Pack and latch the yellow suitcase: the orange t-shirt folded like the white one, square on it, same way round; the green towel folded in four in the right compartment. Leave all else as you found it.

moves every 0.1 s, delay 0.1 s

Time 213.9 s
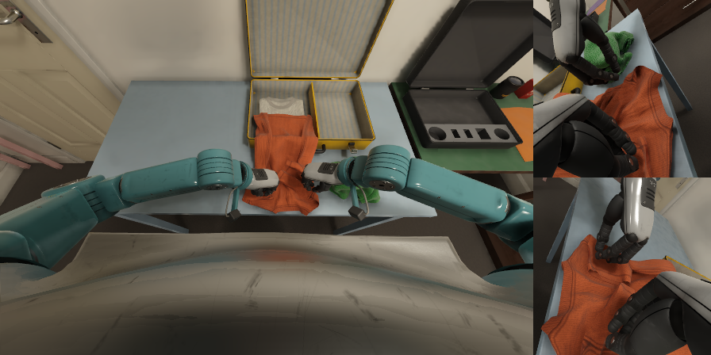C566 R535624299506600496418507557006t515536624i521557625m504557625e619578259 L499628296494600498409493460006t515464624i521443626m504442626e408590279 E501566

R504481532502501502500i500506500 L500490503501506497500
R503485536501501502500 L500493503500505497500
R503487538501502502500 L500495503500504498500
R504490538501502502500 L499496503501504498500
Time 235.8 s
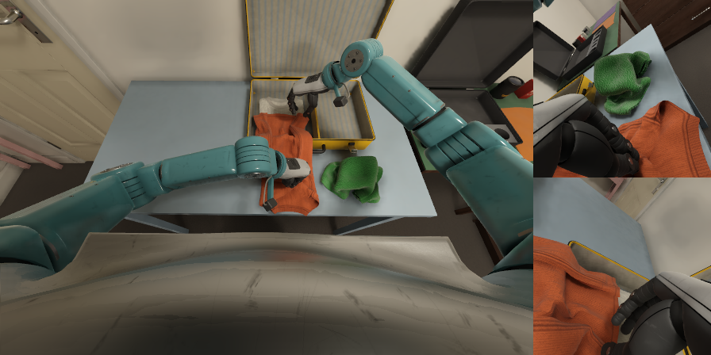C566 R529613361500600501412500548022t515528624i521565625m504565625e592572294 L520625302500600500408500460000t514462625i521456623m503452626e427591287 E501566

L509509501501495500500
L508509501501496500500
L506508501500497500500
L504506501
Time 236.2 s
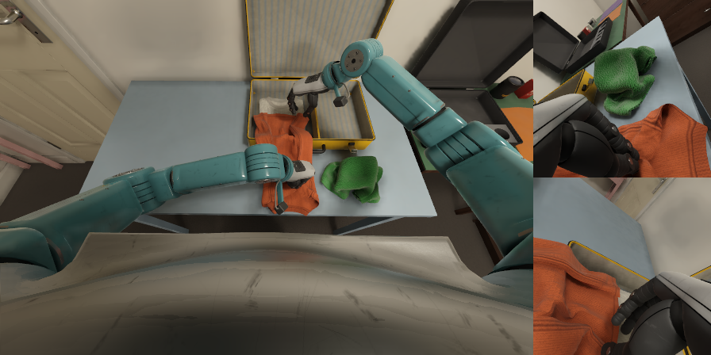C566 R529613361500600501412500548022t515528624i521565625m504565625e592572294 L524628302500600501411500454000t514462625i521456623m503452626e431593285 E501566

L503505500500498500500
hold
hold
hold
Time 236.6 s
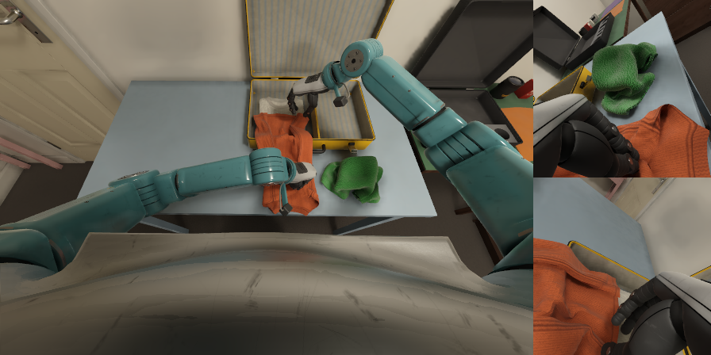C566 R529613361500600501412500548022t515528624i521565625m504565625e592572294 L526631302500600500413500451000t514462625i521456623m503452626e433594284 E501566

Lt502487496i499501500m501504498
Lt502496498i500493502m501495499
Lt501506499i501484502m501488500
Lt501511499i500482501m500485499
Li500485501m500488500
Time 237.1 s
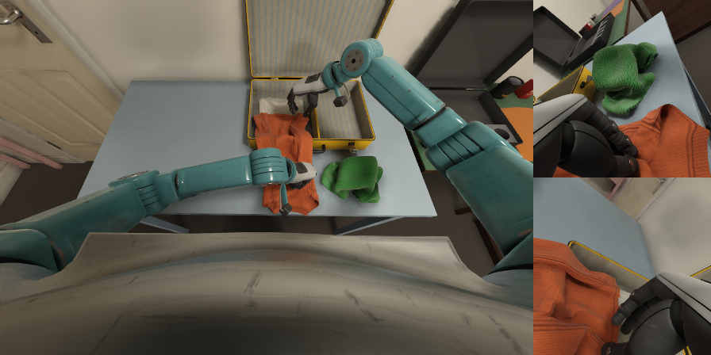C566 R529613361500600501412500548022t515528624i521565625m504565625e592572294 L526630302500600501413500451009t515466624i522443626m504441625e433594284 E501566

Lt500506500i500492500
hold
Li500499499
hold
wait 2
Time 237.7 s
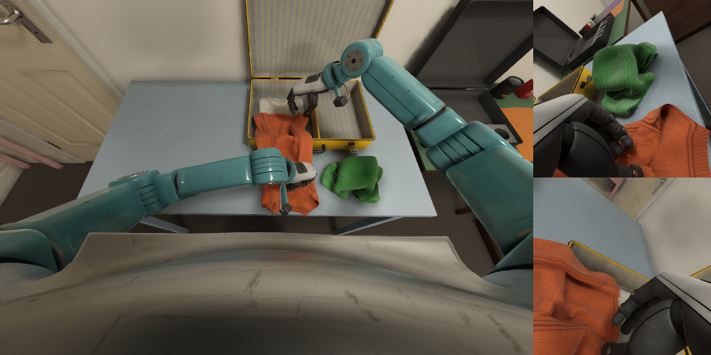C566 R529613361500600501412500548022t515528624i521565625m504565625e592572294 L526630302500600501413500451022t515472624i521435625m504435625e433594284 E501566

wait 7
R500500500500502500500 L500494501
R501499500500504500500 L500487501500499500500
R502499500500506500500 L500479502500498499500
R503499501500507501500 L498475504500497500500
R504500501500509500500 L492475513500494500500
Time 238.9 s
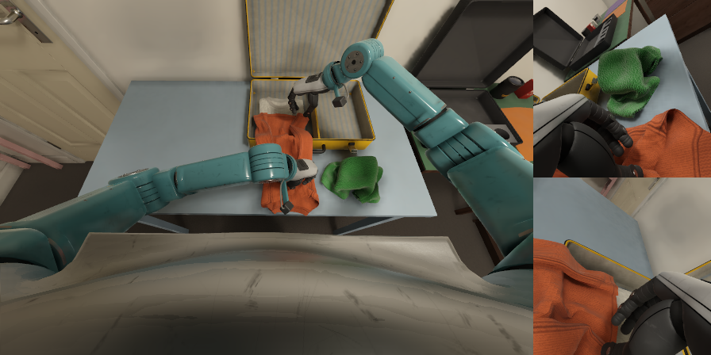C566 R529613361500600501415500552022t515528624i521565625m504565625e593572293 L525626303500600501413500450022t515472624i521435625m504435625e433593285 E501566

R504501501500511500500 L486477523500490500500
R504501502500511500500 L482481530500490500500
R504500502500509500500 L481484533500491500500
R504499502500508500500 L480488535500492500500
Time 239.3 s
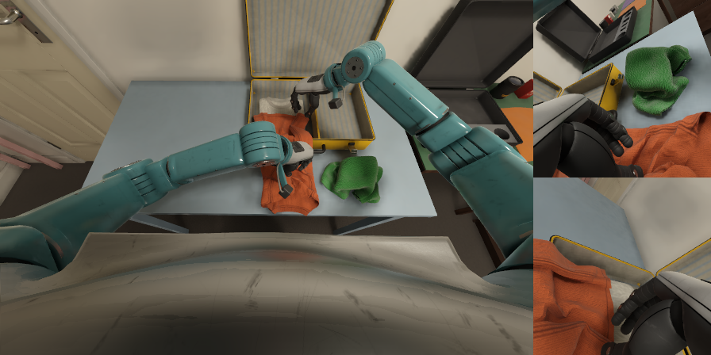C566 R531613362500600501423500564022t515528624i521565625m504565625e594573292 L521616311500600501420501441022t515472624i521435625m504435625e432590289 E501566

R504500502500508500500 L480491536500492500500
R504500502500509500500 L480495537500492500500
R504500502500509500500 L481498537500492500500e490490507
R505500502500509500500 L481500538500492501500
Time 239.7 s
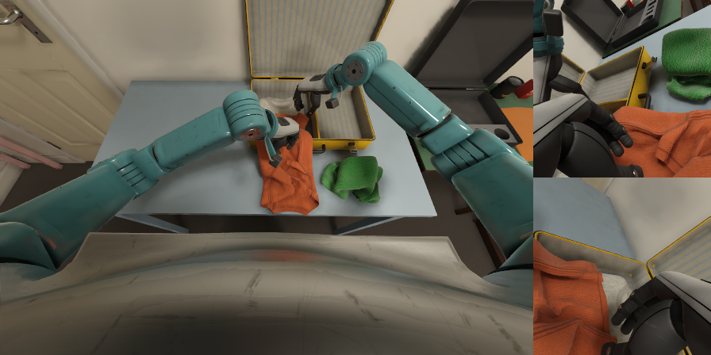C566 R533613363500600501432500573022t515528624i521565625m504565625e595573291 L512612326500600500427500432022t515472624i521435625m504435625e427586292 E501566

R505501502500509500500 L482500539500492500500
R504501502500509500500 L482501539501493500500
R504500502500508500500 L483501538501493500500
R504500502500507500500 L483501538500493500500
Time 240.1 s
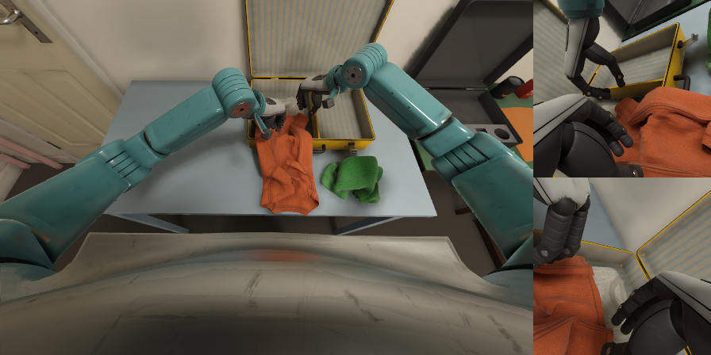C566 R534613363500600500442500581022t515528624i521565625m504565625e596574290 L505612342500600500435500424022t515472624i521435625m504435625e425582294 E501566

R504500503500507500500 L484501538500493500500
R503500503500507500500 L486502535500494500500
R502500502500506500500 L488502530501495500500
R502500501500504500500 L491502523501497500500
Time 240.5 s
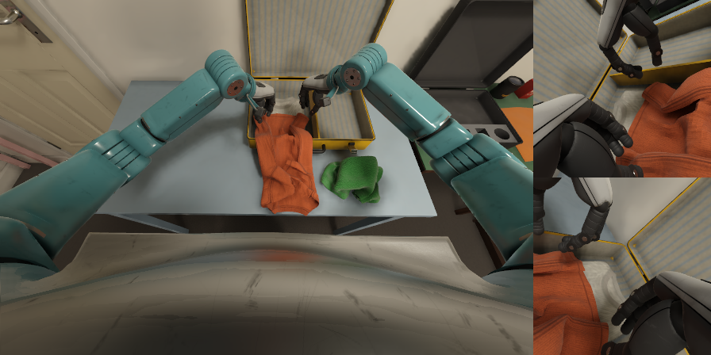C566 R536613364500600500451500587022t515528624i521565625m504565625e596575289 L498613358500600500443500418022t515472624i521435625m504435625e426579297 E501566

R502500500500502500500 L493501516501498500500
R501501500500501500500 L496500509
hold
hold
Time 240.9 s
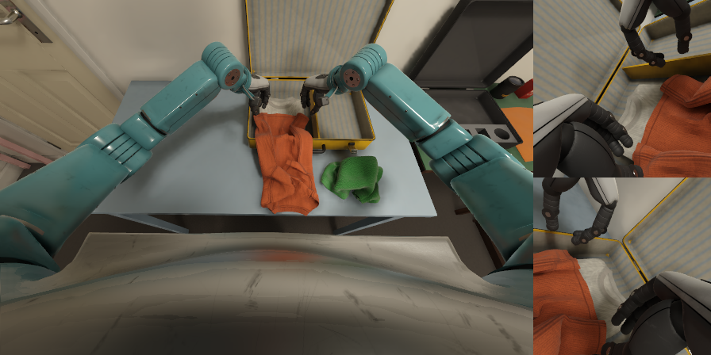C566 R537613365500600500454500589022t515528624i521565625m504565625e596575289 L495613365500600500445500416022t515472624i521435625m504435625e427577299 E501566

hold
R499501501500502500500 L501502501500499500500
R498503503500503500500 L502504504500497500500
R497506504500505500500 L503506506500496500500
R496507506500507500500 L503507509500494500500
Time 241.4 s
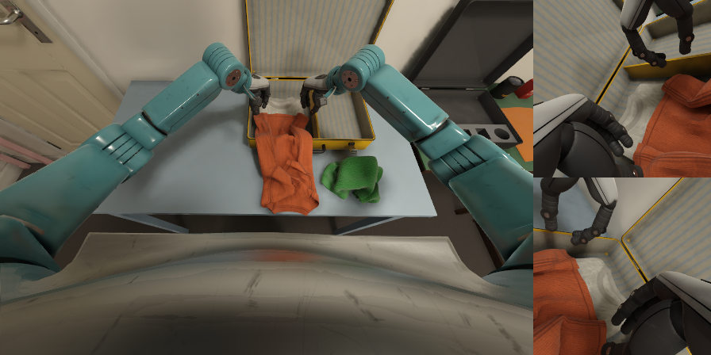C566 R536614366500600500457500590022t515528624i521565625m504565625e594576290 L496614366500600501448501415022t515472624i521435625m504435625e429577299 E501566

R495509507500509500500 L504509511500493500500
R495511508500511500500 L504511512500492500500
R496512507500513500500e488504503 L504512510500490500500
R496513506500514500500e488504503 L503513508500489500500
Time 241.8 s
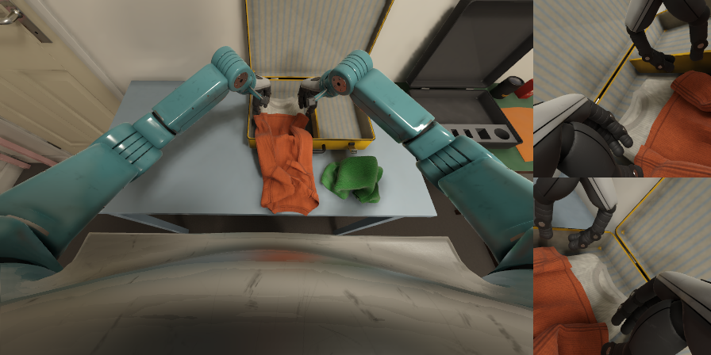C566 R535618368500600500468500595022t515528624i521565625m504565625e590577291 L497618370500600500455500411022t515472624i521435625m504435625e433578300 E501566

R498514504501510499500 L502515504500492500500
R499516501500505500500 L501516502
R500516500500502500500 L500515500
R500514500 L500514500
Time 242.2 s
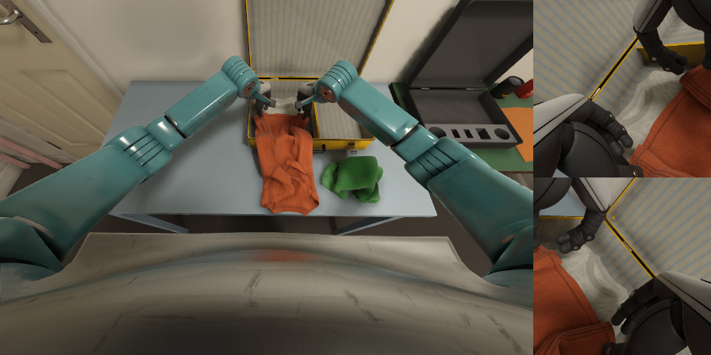C566 R534623370500600500482500598022t515528624i521565625m504565625e586579291 L498624372500600500466500406022t515472624i521435625m504435625e437579299 E501566

R500510500 L500511500
R500507500 L500507500
L500503500500499500500
L500501500
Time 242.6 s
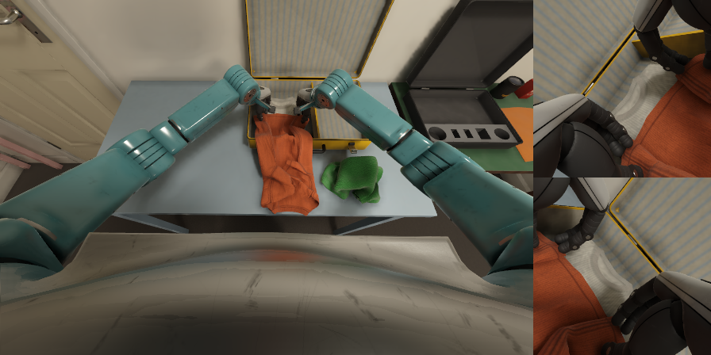C566 R534628370500600500482500598022t515528624i521565625m504565625e585581290 L498628373500600500465500406022t515472624i521435625m504435625e438580298 E501566

hold
hold
R500502500 L500501500
L500502500
R500502500i501500500
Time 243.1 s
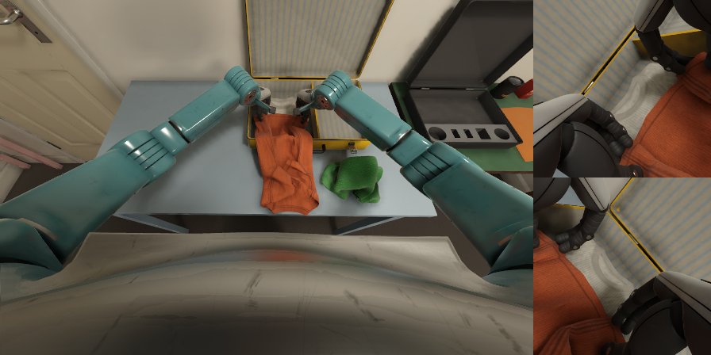C566 R534629370500600500482500598022t515528624i521565625m504565625e585581290 L498629373500600500466500406022t515472624i521435625m504435625e438581298 E501566

hold
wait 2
R500501500i499500500 L500501500
R500502500 L500502500
hold
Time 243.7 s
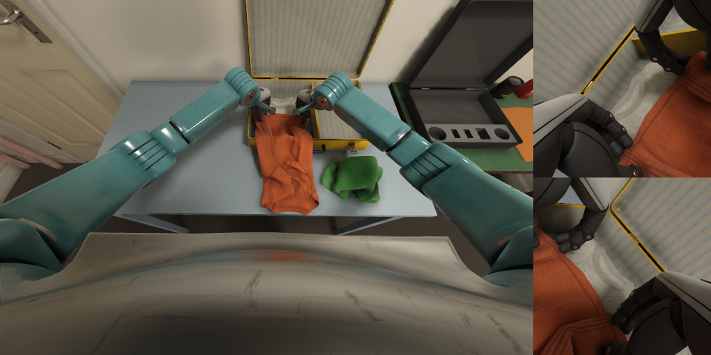C566 R534629370500600500482500598022t515528624i521565625m504565625e585581290 L498629373500600500466500406022t515472624i521435625m504435625e438581298 E501566

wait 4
Ri501500500 L499501500
Li499500501
Lt500499500
hold
hold
R500502500 L500502501
Ri499500500 L500503500i500500499
R500502500 L500503500
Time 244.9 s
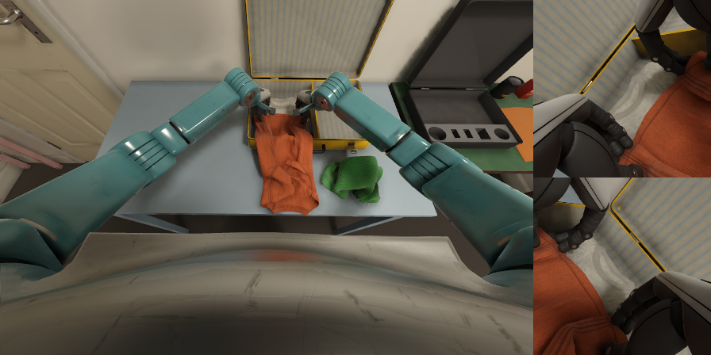C566 R534629370500600500482500598022t515528624i522565625m504565625e585582290 L498629373500600500466500406022t515472624i521435626m504435625e438581298 E501566

Rt500500501
Li501500500
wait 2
Rt500506499i500495500m500496500 Lt500495500i500504500m500505500
Rt500507499
Ri500495500m500496500 Lt500495500i500505500m500505500
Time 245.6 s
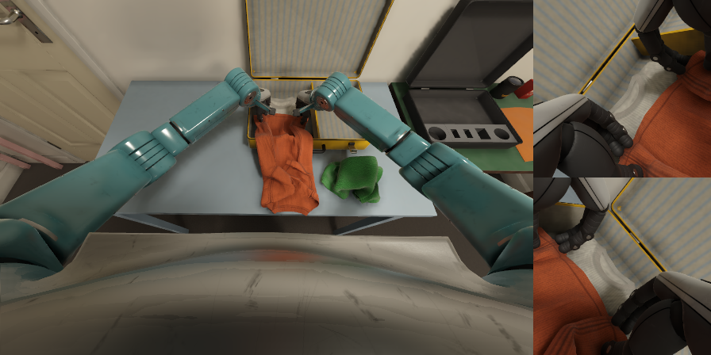C566 R534629370500600500482500598020t515529625i521564626m504564625e585582290 L498629373500600500466500406021t515471625i521435625m504436625e438581298 E501566

Rt500505500i500494500m500495500 Lt500494500i500505500m500505500
Rt500504500i500494500 Lt500494500i500505500m500505500
Rt500505500i500493499m500495500 Lt500493500i500506500m500506500
Rt500506499i500492499m500495500 Lt500492499i500506500m500506500
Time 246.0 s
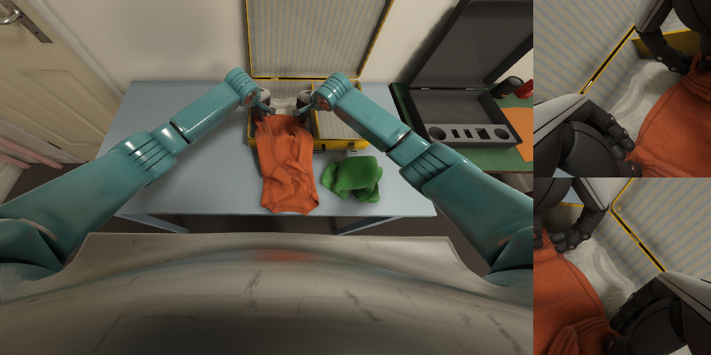C566 R534629370500600500482500598009t515534625i521559626m504558625e585582290 L498629373500600500466500406011t515467625i521440626m504442626e438581298 E501566

Rt500507499m500495500 Lt501491499i500507499m500506499
Rt500507499i500493499m500495500 Lt501491499i500507499m500507499
Rt500502499i500493498m500494499 Lt500493499i500507499m500506499
Ri500497499m500493499 Lt500493499m500505500
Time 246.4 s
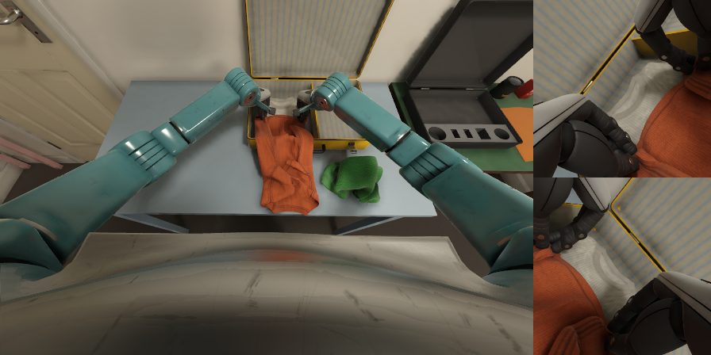C566 R534629370500600500482500598002t515537625i521554626m504554626e585582290 L498629373500600500466500406000t515460625i522446626m504448626e438581298 E501566

Rt501507499i500496499m501498499 Lt500493498i499505498m500502499
Rt501511497i499494498m501498498 Lt501488496i499507497m500504498
Rt501515496i499492497m501497498 Lt501484495i498510496m501505497
Rt501516495i499491496m500495497
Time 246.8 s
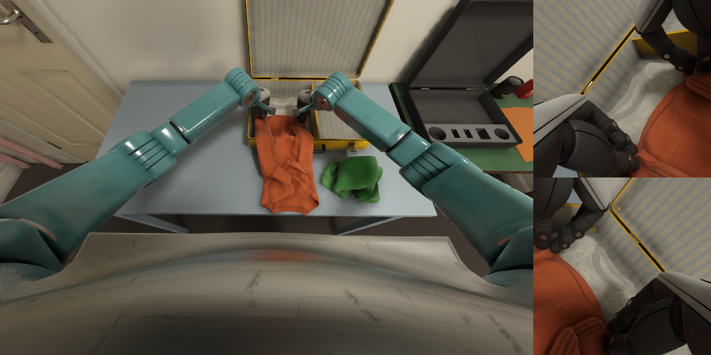C566 R534629370500600500482500598001t515536626i522552626m504552626e585582290 L498629373500600500466501406000t515460626i522447626m504450626e438581298 E501566

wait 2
Rm501495498
hold
L499503500500500501500
hold
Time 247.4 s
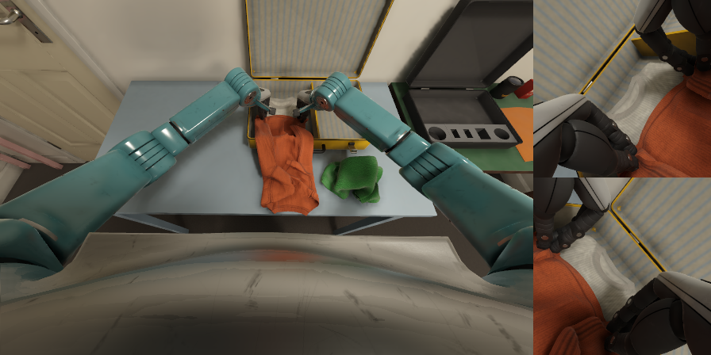C566 R534629370500600500482500598000t515537625i522552626m504552626e585582290 L498629373500600500466501406000t515459626i521447626m505450626e438581298 E501566

hold
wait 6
R500498501 L500499500
R499494501 L500495501
R498491502 L502491502
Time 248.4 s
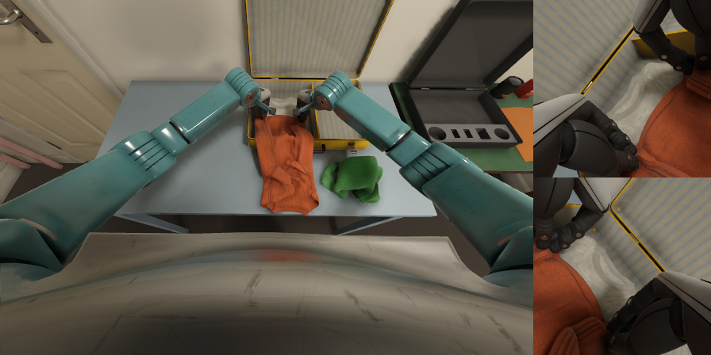C566 R533629370500600500482500598000t515537625i522552626m504552626e585581290 L498629373500600500466500406000t515459626i521447626m505450626e438581298 E501566

R496489503 L503489502
R495489504 L505490503
R495492506 L506492504
R494494507 L507494505
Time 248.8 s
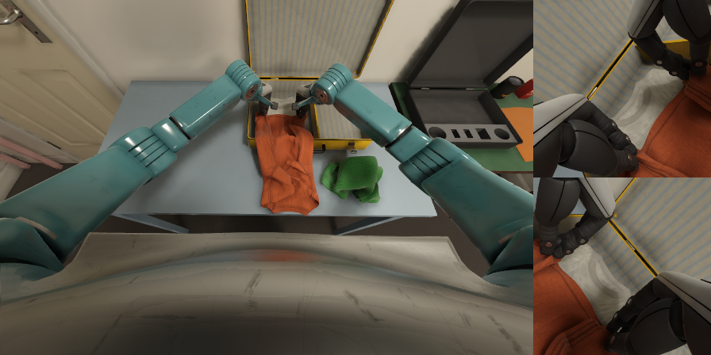C566 R532625371500600500482500598000t515537625i522552626m504552626e584580291 L499625374500600500466500406000t515459626i521447626m505450626e439579299 E501566

R494495507 L507495505
R496496505 L504497503
hold
hold
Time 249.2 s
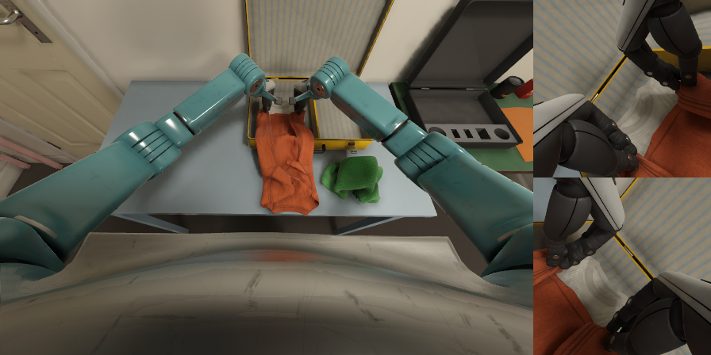C566 R530623374500600500482500598000t515537625i522552626m504552626e582579294 L502623375500600500466500406000t515459626i521447626m505450626e442577300 E501566

hold
R499501501501499500500 L501500502501501499500
R499501503501498500500 L501500503501502499500
R498500505501497500500 L502501504501503499500
R497499507502496501500 L503500505502504499500
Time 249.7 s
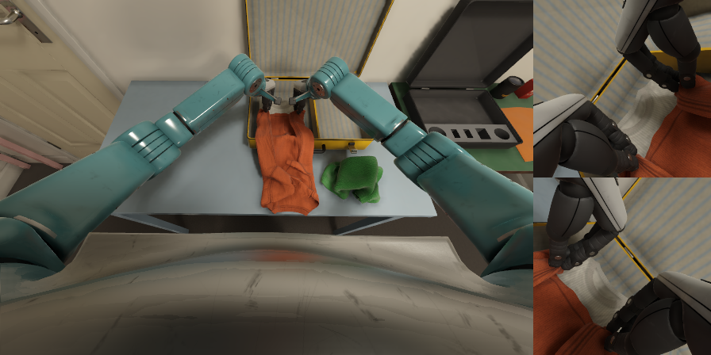C566 R530623374500600501481499598000t515537625i522552626m504552626e581579294 L502623376500600501464501407000t515459626i521447626m505450626e442577300 E501566

R496500509503495501500 L503500506503505499500
R497500510504495501500 L503500507503506499500
R497500510504494501500 L503500508503506499500
R497500510503494501500 L502500509503506498500
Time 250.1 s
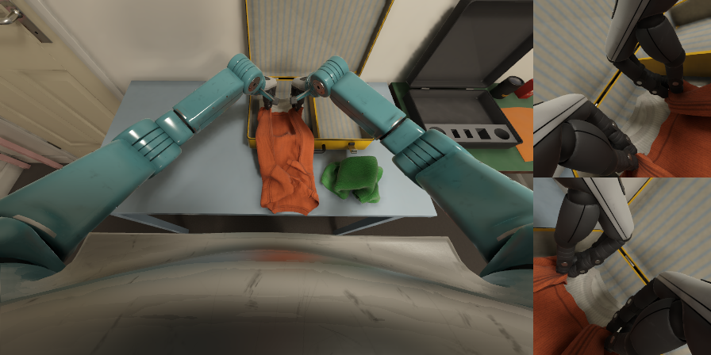C566 R528623378499600505474494596000t515537625i522552626m504552626e580578295 L503623379502600505458505410000t515458625i521447626m505450626e442576301 E501566

R497500511503495502500 L502500509503506497500
R497501511504495503500 L501501509503505497500
R498502511504496504500 L501502510503503496500
R499502510504497505500 L501502510503502494500
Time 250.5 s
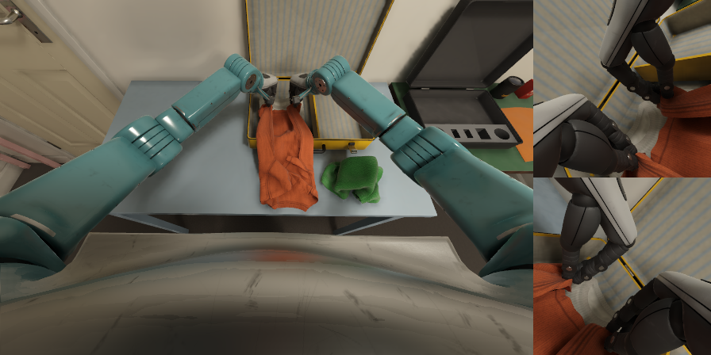C566 R527623383495599510466489594000t515537625i522552626m504552626e579577296 L504623383506599509451511413000t515458625i521448626m505450626e443575301 E501566

R500503510503498506500 L500503510503503494500
R500504510503498505500 L500503510503503494500
R500503510503498504500 L500503510503502495500
R500502508503498504500 L500503508502501496500
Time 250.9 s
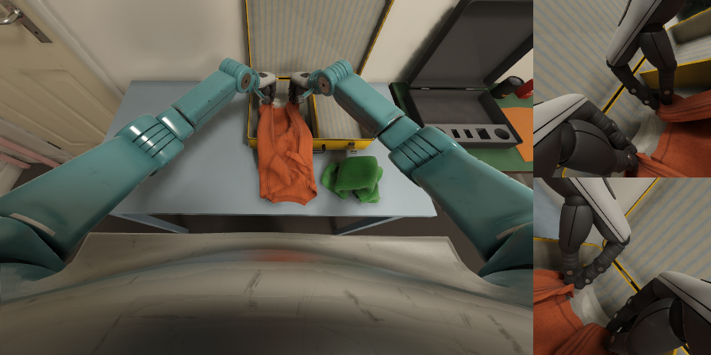C566 R526624387488598514464482592000t515537625i522552626m504552626e578577296 L505624387515598512449518416000t515459625i521448626m505450626e444575302 E501566

R500502506503498503500 L500502506502501497500
R500502504502499502500 L500501504501501498500
L500501502
L500501501
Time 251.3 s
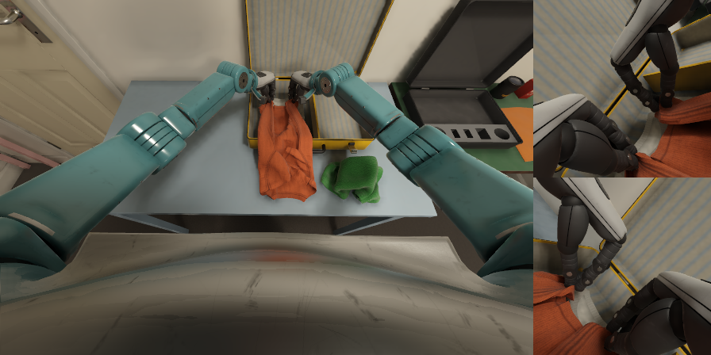C566 R527625390484597517463478590000t515537625i522552626m504552626e577577296 L505625389519597514449522417000t515459625i521448626m505450626e446574302 E501566

hold
hold
hold
R500500502 L500500501501500499500
R501500503501500501500 L500500503502500499500
